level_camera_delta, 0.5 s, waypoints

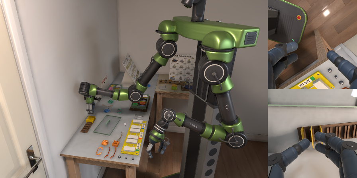R -323 798 1311, 1 100 0, -18 0 -98, 8, tips 0 -13 145, 12 12 146, -12 12 146. L 115 796 862, 0 100 0, -83 0 -56, 52, tips 0 35 145, 12 -34 147, -12 -34 147. Base. Camera 893, 0 42 91, 100 1 0

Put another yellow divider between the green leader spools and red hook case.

R476498480500499500499t500500500i500499500m500500500 L500500500500500500501t500500500i500500500m500500500 B500500500
